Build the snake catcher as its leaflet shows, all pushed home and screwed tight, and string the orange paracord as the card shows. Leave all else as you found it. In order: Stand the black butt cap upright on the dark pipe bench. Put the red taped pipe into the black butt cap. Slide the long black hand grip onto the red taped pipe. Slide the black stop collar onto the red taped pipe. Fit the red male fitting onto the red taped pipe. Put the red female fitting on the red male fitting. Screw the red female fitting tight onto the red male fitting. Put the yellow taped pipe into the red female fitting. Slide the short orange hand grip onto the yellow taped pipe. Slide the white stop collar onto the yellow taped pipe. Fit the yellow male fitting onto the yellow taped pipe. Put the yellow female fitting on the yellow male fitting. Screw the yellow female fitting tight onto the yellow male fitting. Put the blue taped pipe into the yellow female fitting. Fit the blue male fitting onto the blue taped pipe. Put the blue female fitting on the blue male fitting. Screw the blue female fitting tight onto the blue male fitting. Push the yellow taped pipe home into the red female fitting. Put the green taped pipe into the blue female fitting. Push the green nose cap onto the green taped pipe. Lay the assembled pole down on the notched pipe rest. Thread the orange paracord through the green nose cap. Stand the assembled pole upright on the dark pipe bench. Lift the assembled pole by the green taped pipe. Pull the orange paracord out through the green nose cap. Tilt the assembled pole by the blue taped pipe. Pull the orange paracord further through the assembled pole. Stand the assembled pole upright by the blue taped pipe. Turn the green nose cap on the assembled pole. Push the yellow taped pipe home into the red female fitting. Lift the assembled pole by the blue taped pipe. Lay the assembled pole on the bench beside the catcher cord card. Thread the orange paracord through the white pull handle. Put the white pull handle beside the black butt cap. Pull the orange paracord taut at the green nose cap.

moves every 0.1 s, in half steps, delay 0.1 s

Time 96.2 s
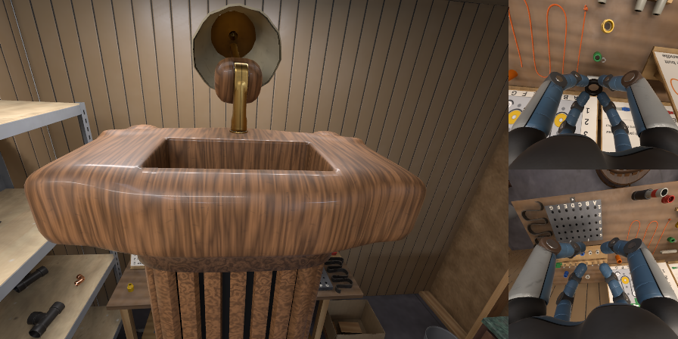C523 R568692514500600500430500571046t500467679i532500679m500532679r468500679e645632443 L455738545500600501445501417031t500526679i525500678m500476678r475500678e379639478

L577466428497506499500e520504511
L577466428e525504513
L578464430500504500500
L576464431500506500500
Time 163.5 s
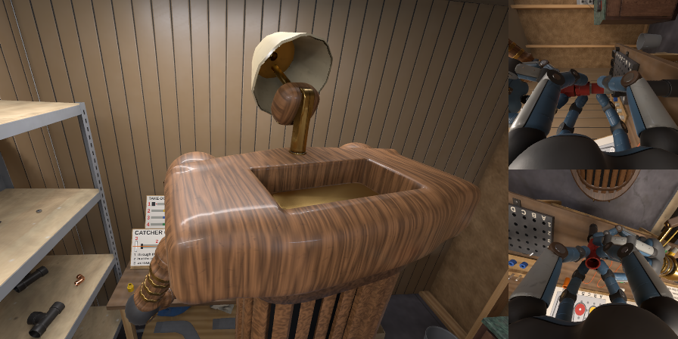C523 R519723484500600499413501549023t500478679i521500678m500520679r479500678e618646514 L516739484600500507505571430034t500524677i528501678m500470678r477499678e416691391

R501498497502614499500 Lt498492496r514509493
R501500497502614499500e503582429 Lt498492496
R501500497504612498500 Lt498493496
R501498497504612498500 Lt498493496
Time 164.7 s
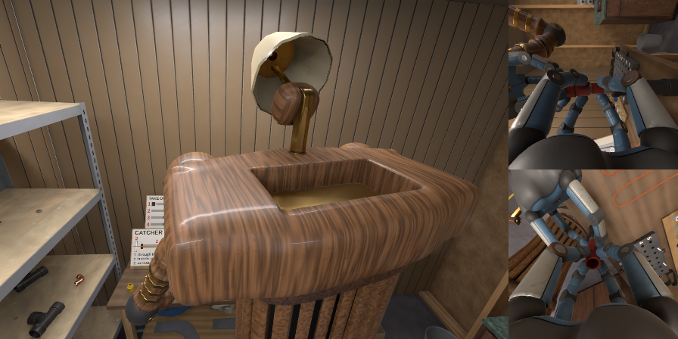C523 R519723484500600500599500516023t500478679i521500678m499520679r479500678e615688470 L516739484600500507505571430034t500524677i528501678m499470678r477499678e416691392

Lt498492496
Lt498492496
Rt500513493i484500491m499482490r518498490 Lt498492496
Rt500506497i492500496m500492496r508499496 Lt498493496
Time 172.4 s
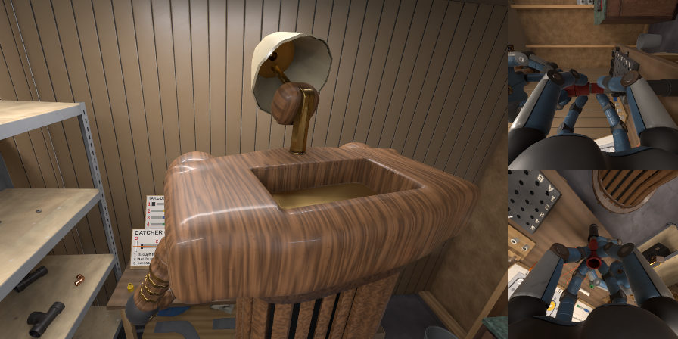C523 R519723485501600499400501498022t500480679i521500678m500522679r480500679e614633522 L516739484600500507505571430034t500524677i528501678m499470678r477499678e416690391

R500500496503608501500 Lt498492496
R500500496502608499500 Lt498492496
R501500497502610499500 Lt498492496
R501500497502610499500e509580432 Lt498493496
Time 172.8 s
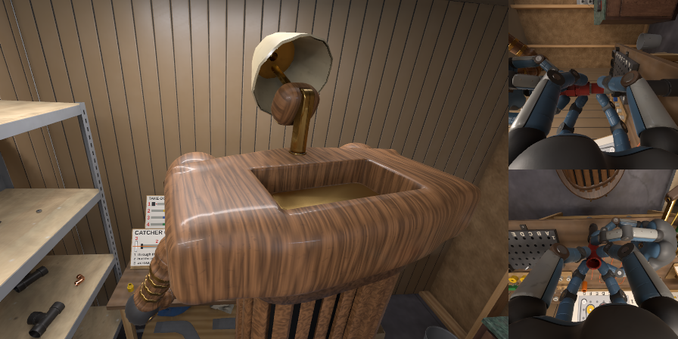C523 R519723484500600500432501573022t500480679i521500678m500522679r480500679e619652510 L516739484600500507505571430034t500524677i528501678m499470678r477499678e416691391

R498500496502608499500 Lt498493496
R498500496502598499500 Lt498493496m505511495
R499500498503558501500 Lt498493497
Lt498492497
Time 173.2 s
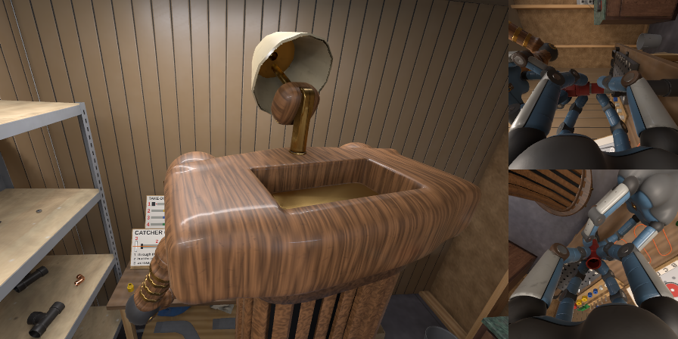C523 R519723484500600499501501600022t500480679i521500678m500522679r480500679e621670494 L516739484600500507505571430034t500524677i528501678m500470678r477499678e417690392

Lt498492496
R502500499500500500500 Lt498493496
Lt498493496
Rt500518490i476500486m499474485r525500485 Lt498489494i486495493m504516492r519509489
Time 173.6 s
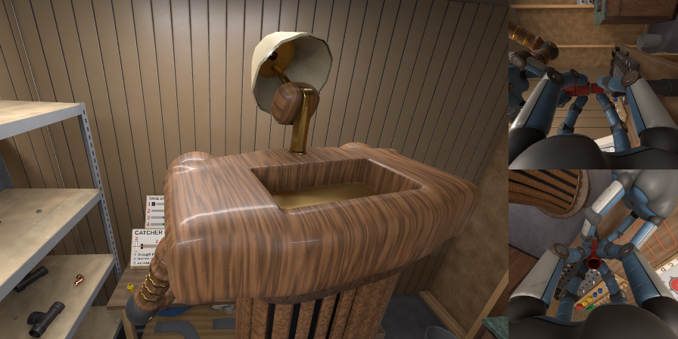C523 R519723484500600500504500600022t500480679i521500678m500521679r480500679e621671492 L516739484600500507505571430034t500524677i528501678m499470678r477499678e417690392

Rt500524485i468500478m499466477r534500477 Lt498481489i475496486m504527485r529508481
Rt500525484i466500477m499464476r535500476 Lt498478487i470496482m504532481r534508477
Lt498478487r534509477
Rt500525484i466500477 Lt498479487i473493484m506531481
Lt498479487r531511479
Lt498479487r531512479
Lt498479487i474492484
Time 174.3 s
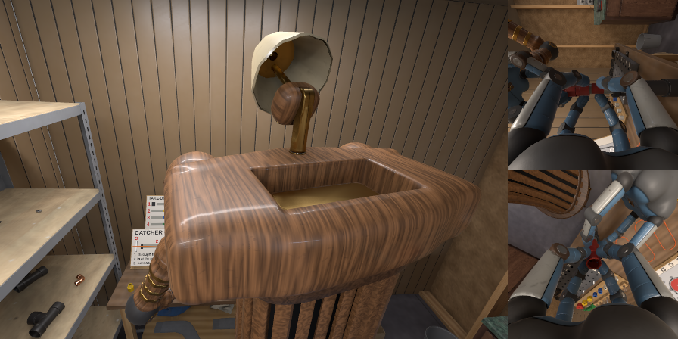C523 R519723484500600500504500600021t500481679i521500678m500521679r480500678e621671492 L516739484600500507505571429030t500522676i525502676m498472677r480497676e416690392

Lt498479487r531513479
R501498497500504500500e498494510 Lt498479487m507530481
R499498498500516500500e499480522 Lt498479487i474491484
R499498498500530500500e499470533 Lt498479487r531514479
R501500497500536500500e501464537 Lt498479487
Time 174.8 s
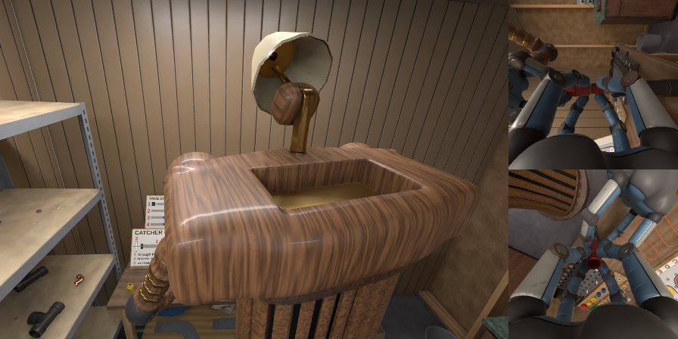C523 R519723484501600500513500599021t500481679i521500678m500521679r480500678e620669494 L516739484600500507505571429030t500522676i525502676m498472677r480497676e416690391

R501498497501536502500e500468530 Lt498479487
R501498497501536502500e501492506 Lt498479487i474490484r531515479
R502500499500536500500e500496504 Lt498479487m508530481
R501498497500536500500e499492507 Lt498479487
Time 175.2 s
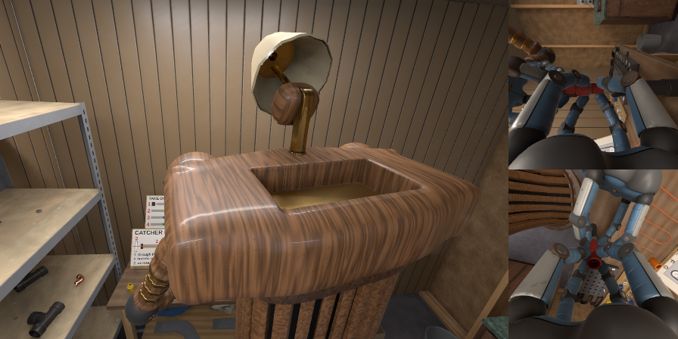C523 R519723484501600500540500592021t500481679i521500678m500521679r480500678e621664499 L516739484600500507505571429030t500522676i525502676m498472677r480497676e416691391

R499498498500536500500 Lt498479487i474489484r531516479
R500500500501538502500e502520479 Lt498479487
R502498499501538502500 Lt498479487
R501498497500536500500 Lt498479487r531517479
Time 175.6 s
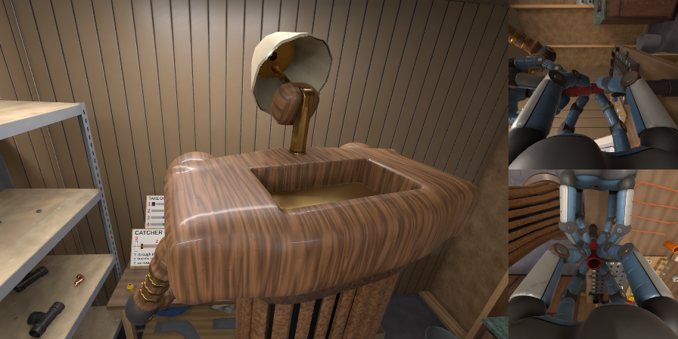C523 R519723484500600500564500576021t500481679i521500678m500521679r480500678e621666498 L516739484600500507505571430030t500522676i525502676m498472677r479497677e416690391

R499500498502536499500 Lt498479487r531517478
R499500498502536499500 Lt498479487i474488484
R499498498500536500500 Lt498479487m509530481r531518478
R500500500501536502500i466502476m496464475r534498476e498522475 Lt498479487
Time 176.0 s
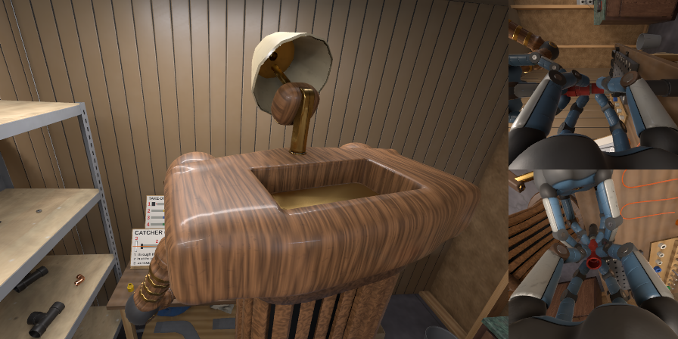C523 R519723484501600499585500553021t500481679i521499678m502521679r481501678e620674489 L516739484600500507505571430027t500521676i525502676m497474676r480498677e416690392

R502500499503536501500 Lt497480487m511528483
R501500497502538499500 Lt497480488
R499500498500538500500i466504476r534496476 Lt497480487r531519477
R499498498500536500500 Lt497481488i474488484m512528482
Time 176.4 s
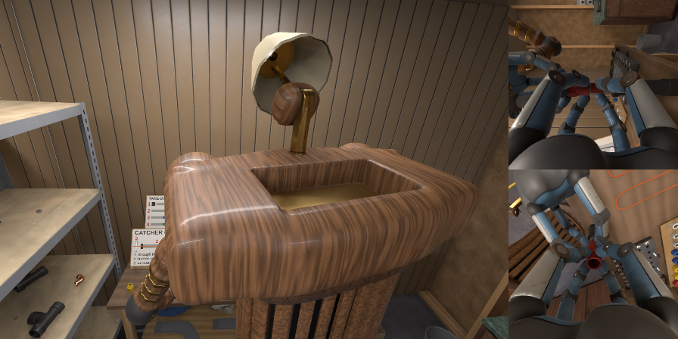C523 R519723484500600500595500530021t500481678i521498678m502521679r481502678e619678485 L516739484600500507505571430026t500520675i525502676m497474676r480497677e416691392

R499498498502534499500e487534456 Lt497481488
R499498498502520499500m494464475r534495476 Lt497481488
R501498497i466506475m493464475 Lt497481488
Rr534494476 Lt497482489i474487484m513528482
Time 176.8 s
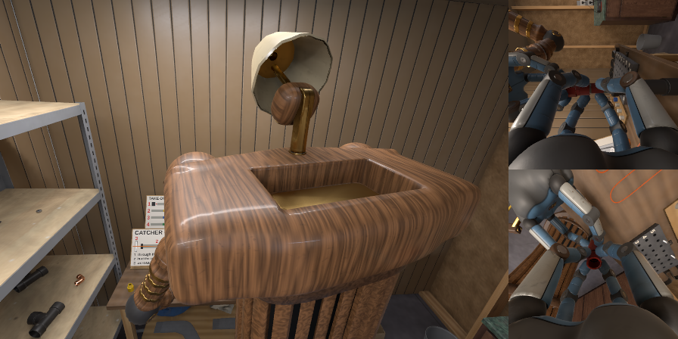C523 R519723484501600500599499512021t500481678i521498678m503521679r481502678e617684477 L516739484600500506505571430026t500520675i525501676m497474676r479498677e416690392

Lt497482488r531520477
Rm492464475r534493477 Lt498487492i480492489m509522487r525510484
R499502498 Lt499496498i494497497m503506497r507504496
R499504498i465507476 Lt500501500i501500500m500499500r499500500
Lt500502500m500498500r498501500
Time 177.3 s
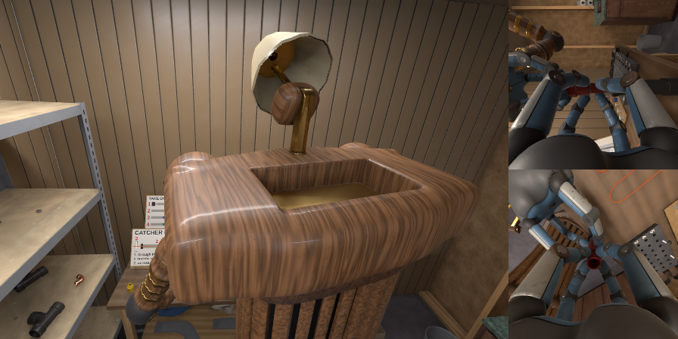C523 R519723484501600500599499513021t500481678i521499678m501521679r481501678e617683477 L516739484600500506505571430026t500519675i525502676m496474677r479497677e416690392

L504500498t500503500i502500500m501498500r498501500
R501504497501502502500i468501477m500464475r535498475 Li503500501m501498500r498501500
R501504497i469498478m504464475r536502475 L499498498t500509502i509499501m501493500r491502500
Ri471492480m510465476r535507476 L486498498t500517503i515498502m502490501r486502501
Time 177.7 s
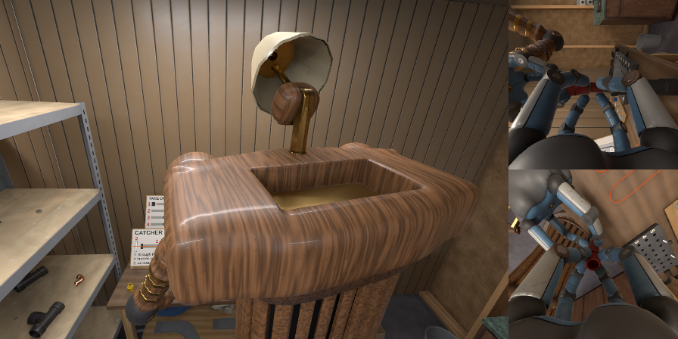C523 R519723484501600500599499512020t500482678i518508676m490521678r480493678e617684477 L516739484600500507505571430031t500522675i527502676m497471677r477497677e416690392

Ri471490480m511465476r535509476 L470498496t500517503i514498502r487502501
L461498496t500509503i506499502m502495502
Ri471489480m512465477r535510476 L463498497t500502501r496501501
L479498496m501499501r498501501
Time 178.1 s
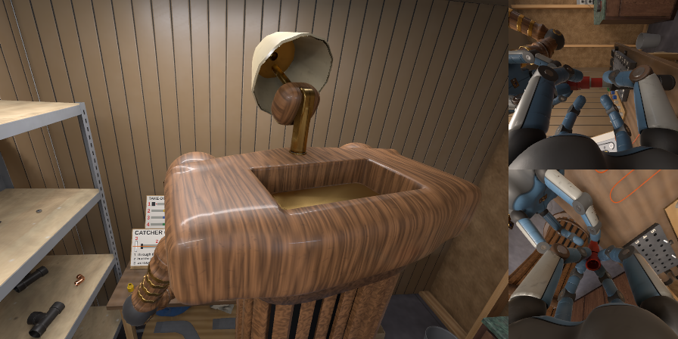C523 R519723484500600500599500512020t500481678i519507677m492521678r480494678e618684477 L510739483600500507505571430057t500539678i540500678m499462678r464499678e414690390

Rt499524485i470489479m512465476r535511476
hold
Rt499524485i467491477
hold
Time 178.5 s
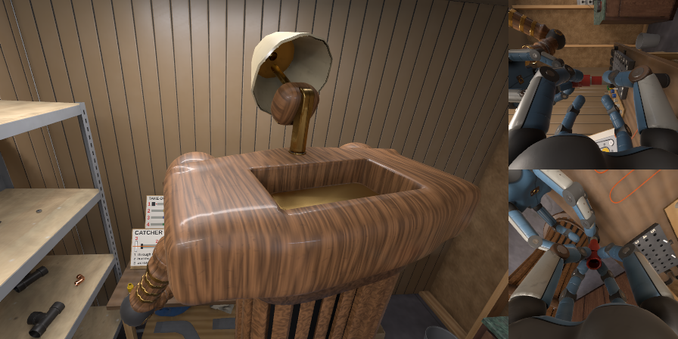C523 R519723484500600500599500511021t500481678i522501678m500521678r482499678e617684477 L507739483600500507505571430057t500538678i539500679m499461679r462500679e414689390

Rt499525484m502464476r532505478
Rt499525484i464499476m497465476r531502478
Rm494465476r529500480
hold
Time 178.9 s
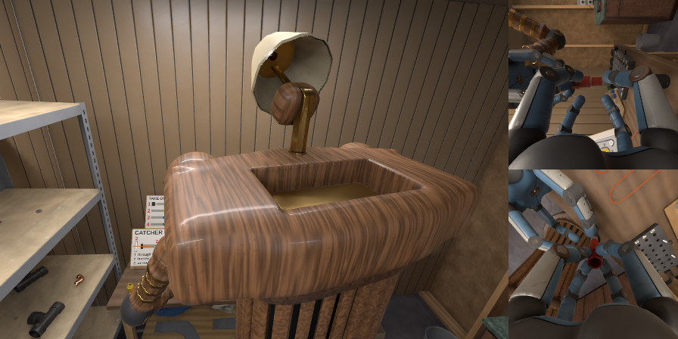C523 R519723484500600501599500511021t500481678i524496678m506521678r484503677e618684477 L507739483600500507505571430057t500538678i539500679m499461679r462500679e414689390

R501500497500500500500i463502476r529499480
hold
hold
Ri463502475m494464476r529498479
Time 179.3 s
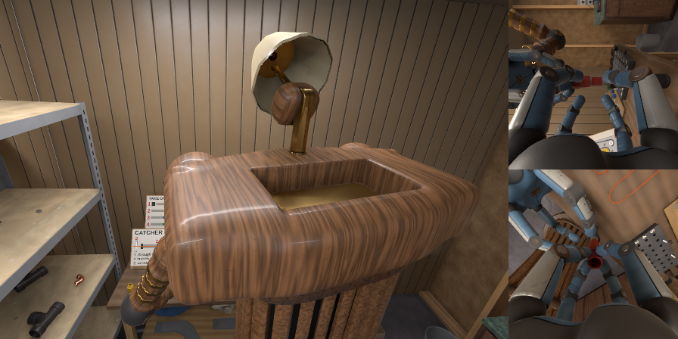C523 R519723484500600501599500511021t500481678i523497678m505521678r483502677e618684477 L507739483600500507505571430057t500538678i539500679m499461679r462500679e414689390

R501498497
hold
Ri462502474r530499479
hold
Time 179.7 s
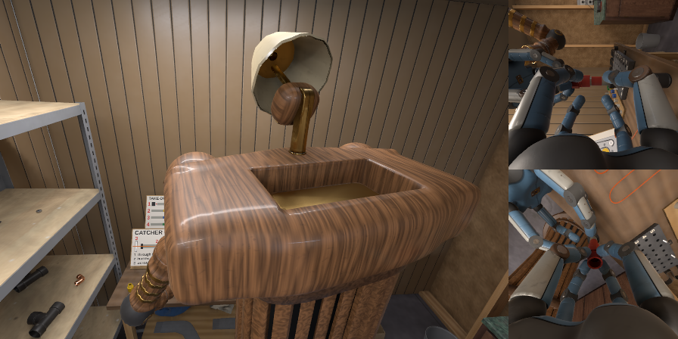C523 R519723484500600501599500511021t500481678i523499678m502521679r482501678e617684477 L507739483600500507505571430057t500538678i539500679m499461679r462500679e414689390

R502500499t500518490i473501484m497473484r522500486 L497500499t500498500i497500500m501503500r503500500
R502502499t500505497i492500496m500492496r507500496 L483500497t500496500i495500500m501505500r505500500
R502504499t500499500i501499500m501500500r500501500 L463500495501500502500m500505500r505500500
Rt500499500i502499500m501501500r499500500 L435500496500500511500t500499501i499500500m500501500r501500500
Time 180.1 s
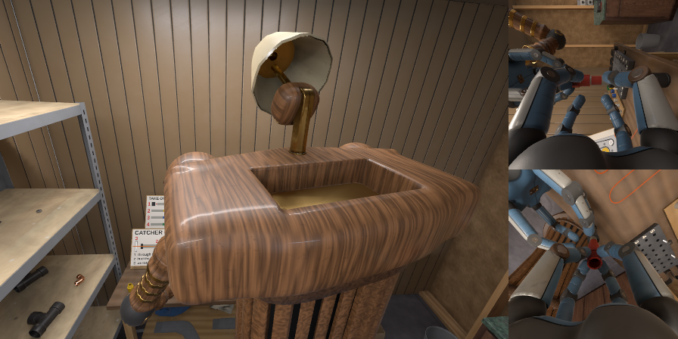C523 R519723484500600501599500511023t500480679i523500678m501522679r481500678e617684477 L505739483600500507505571430052t500536678i536500679m500464679r465500679e412688389

Rt500498500i502499500m501501500r499500500 L418500497499500522500t500494498i490500496m500510496r510500496e437460495
Ri502500500m500502500r498500500 L410502501497500537500t500498500i498500500m500502500r501500500e414440499
R501498497t500493500i506500500m500506500r492500500 L411504502496502545500t500494497i491500496m500509496r510500496e408426504
R501480497t500486499i513500500m499513499r484500500 L414504503496502550500t500489495i484500493m500516493r517500493e408416510
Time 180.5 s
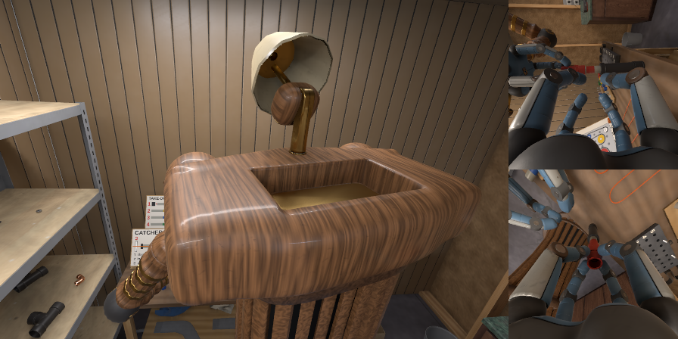C523 R519724484500600501599500511027t500478679i526499679m502524679r480500678e618684476 L489741483598517507493570429041t500531678i530500677m500470677r471500677e400680388

R505460502500498500500i510500500m498511499r486500500 L418504504497502552500t500501501i502500501m500497501r497500501e413410517
R518442512498490501500t500493500i505501501m498507500r491500501e504478533 L420502503499500551500t500505503i507500504m500492504e419406525
R537434523498482501500i500501501r497500501e526450558 L421504505499500551500
R560452541500470500500e558434555 L423504504497502552500
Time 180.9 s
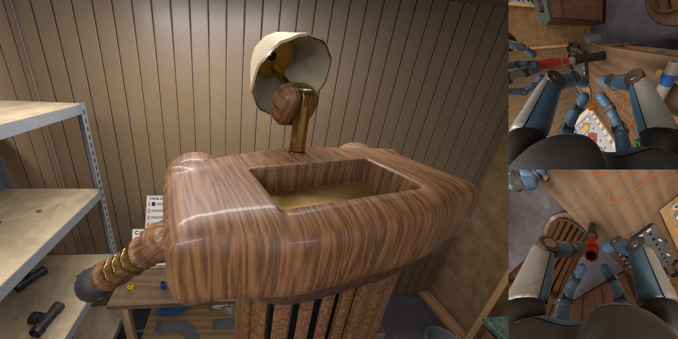C523 R520716485500600500599500515051t500465678i536499679m500535678r465500678e617682480 L469743484585553506467561428038t500530677i527500677m500473677r473500677e381661391

R579476559500460500500t500501500i499500500e585430534 L424504506495502553500r498500501
R588492566499456498500m500499500e597428516 L425506503497500552500
R588492564499454498500e594426509 L425506503497500552500
R584480561500452500500e588422507 L422506502497500552500e481416565
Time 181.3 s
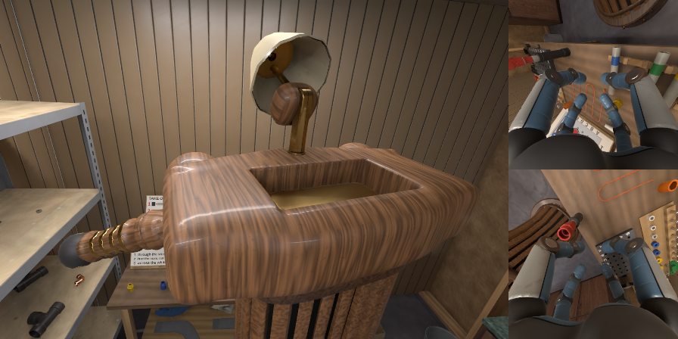C523 R535709497500600501591499542051t500465679i535500679m500535679r465500679e635667488 L450746486558581504446542427046t500533679i532500679m500467679r467500679e368637402

R579464559498450501500e579422506 L423508504497502552500
R569444552498450501500e564420511 L423512504497502552500
R557426545500452500500e551418517 L425520505496500550500
R547418536500454500500e538422520 L438540504496500541500
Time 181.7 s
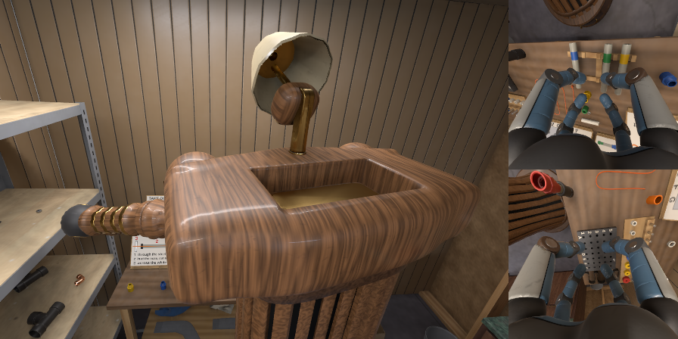C523 R552701510500600500569500573050t500465679i535500679m500535679r465500679e653649489 L432749487523597502434517427046t500533679i532500679m500467679r467500679e366621415

R538420527500460500500e530426519 L456558500499500531500
R528438518500470500500e525424522 L477556497499500518500e521552508
R517458510499480498500e518426520 L494542496e513562485
R508478503e507454515 L499522494e508542488
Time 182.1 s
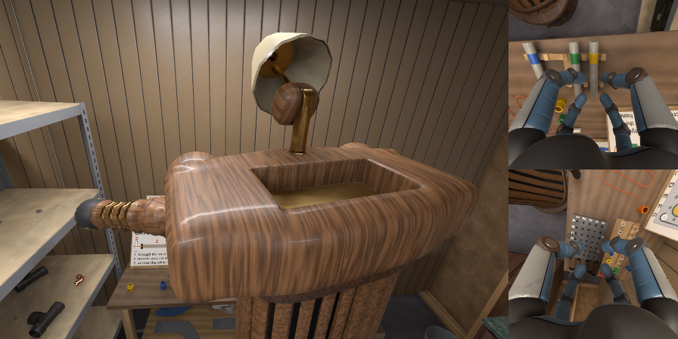C523 R561685517499600500543500590050t500465679i535500679m500535679r465500679e661632492 L421759488501600500432501427046t500533679i532500679m500467679r467500679e370624423

R502494499500498500500
hold
hold
hold
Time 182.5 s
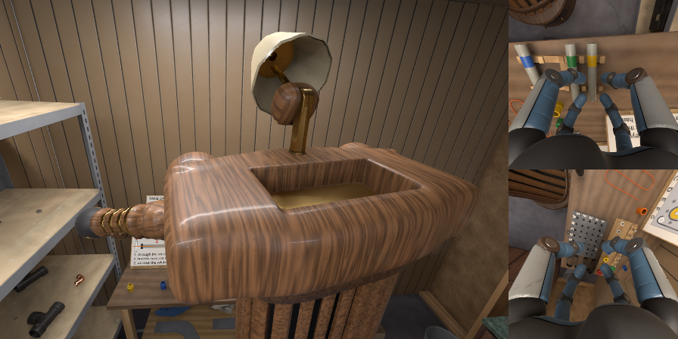C523 R562682518500600500539500592050t500465679i535500679m500535679r465500679e663626493 L420762488500600500432500427046t500533679i532500679m500467679r467500679e370629420

L501502497t500499500
L501508497t500498499i497500499m500503499r503500499
L501514497t500490496i485500494m500515494r515500494
L503524497t500498499i498500499m500502499r502500499
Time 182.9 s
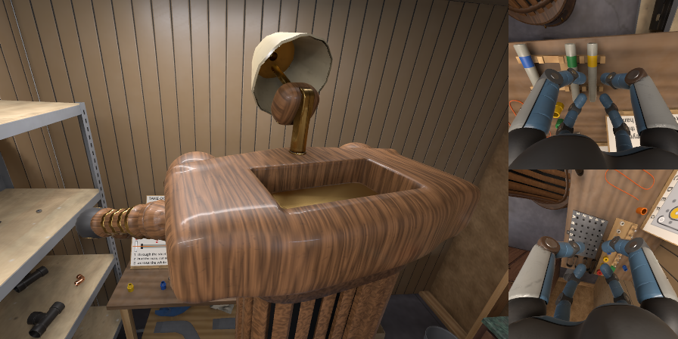C523 R562682518500600500540500592050t500465679i535500679m500535679r465500679e663626493 L421763488500600500432500427045t500532679i532500679m500468679r468500679e371629421

L504534498t500491496i487500494m500513494r513500494
L502538499t500503502i506500503m500495503r495500503
L501536497500498500500t500498500i496500499m500504499r504500499
L501528497t500493497i489500495m500511495r511500495
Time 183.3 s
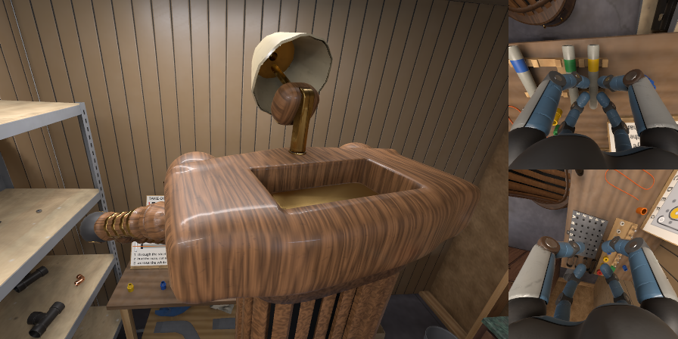C523 R562682518500600500540500592050t500465679i535500679m500535679r465500679e663626493 L421770488500600500432500427027t500524676i522500675m500478675r478500675e373635421

L501518497t500503502i505500503m500495503r495500503
L501510497i508500504m499492504r493499504
Lt500506503i510501504m498490504r491498504
Lt500504502i507501503m498493503r493498503
